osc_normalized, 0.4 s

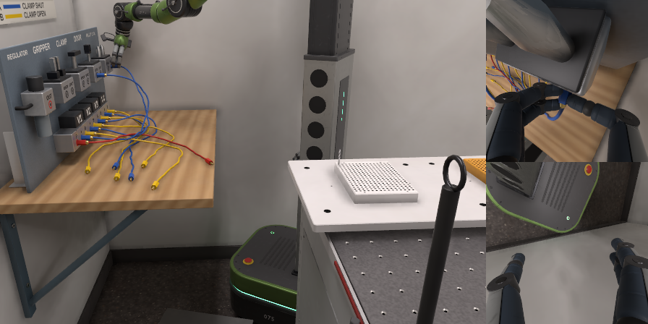R 5 -217 624, 37 16 -92, 78 48 40, 126, tips 0 -75 146, 12 74 147, -12 74 147. L 762 171 1072, -5 47 -88, 63 -67 -39, 4, tips 0 9 126, 12 -13 132, -12 -13 131. Base. Camera -541 1504 1346, 43 -82 -37, -89 -46 -1

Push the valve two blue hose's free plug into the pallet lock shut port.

[0.000, 0.000, 0.000, 0.000, 0.000, 0.000, -1.00, 0.000, 0.000, 0.000, 0.000, 0.000, 0.000, 0.000, 0.000, 0.000, 0.000, 0.000, 0.000, 0.000, 0.000, 0.000, 0.71, 0.000, 0.117, 0.052, 0.000, -0.099, 0.037, 0.000, -0.082, 0.031, 0.000, 0.000, 0.000]
